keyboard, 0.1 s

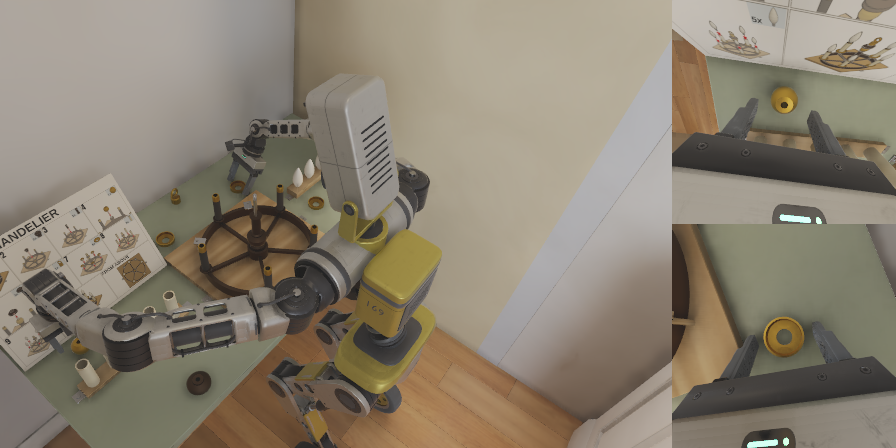R -234 1128 1183, -36 88 -32, -68 -1 74, 76. L -535 1084 577, 0 100 1, 68 0 74, 70. Base. Camera 1147, 6 74 67, 100 -8 0

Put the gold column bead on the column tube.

L> f9 w1
